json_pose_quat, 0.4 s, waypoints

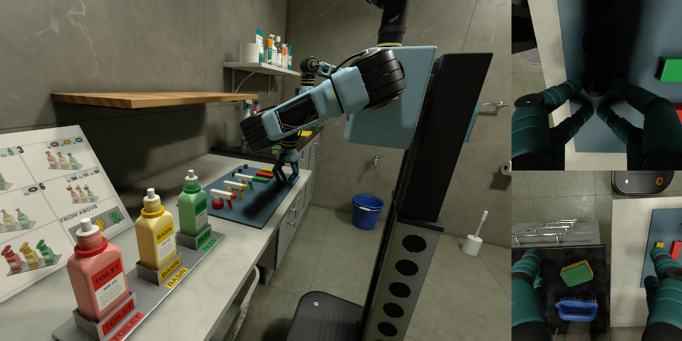R 347 -348 255, 0 0 -100, 0 100 0, 112, tips 19 -66 131, 19 66 131, -19 66 131, -19 -66 131. L 328 -66 24, 0 0 -100, 100 3 0, 25, tips 19 20 131, 19 -21 131, -19 -11 132, -19 8 131. Base. Camera 70 795 376, 39 -86 -34, -90 -43 4
{"right": {"position": [0.347, -0.348, 0.255], "rotation": [0.001, 0.000, -1.000, -0.001], "gripper": 0.112, "thumb": [0.019, -0.066, 0.131], "index": [0.019, 0.066, 0.131], "middle": [-0.019, 0.066, 0.131], "ring": [-0.019, -0.066, 0.131]}, "left": {"position": [0.328, -0.066, 0.024], "rotation": [0.001, -0.695, -0.719, 0.002], "gripper": 0.025, "thumb": [0.019, 0.020, 0.131], "index": [0.019, -0.021, 0.131], "middle": [-0.019, -0.011, 0.132], "ring": [-0.019, 0.008, 0.131]}, "base": [0.000, 0.000, 0.000]}

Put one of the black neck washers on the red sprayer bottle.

{"right": {"position": [0.348, -0.348, 0.254], "rotation": [0.001, 0.000, -1.000, 0.000]}, "left": {"position": [0.329, -0.066, 0.023], "rotation": [0.001, -0.695, -0.719, 0.000], "gripper": 0.007, "thumb": [0.019, 0.011, 0.128], "index": [0.019, -0.008, 0.127], "middle": [-0.019, 0.003, 0.125], "ring": [-0.019, -0.004, 0.125]}}
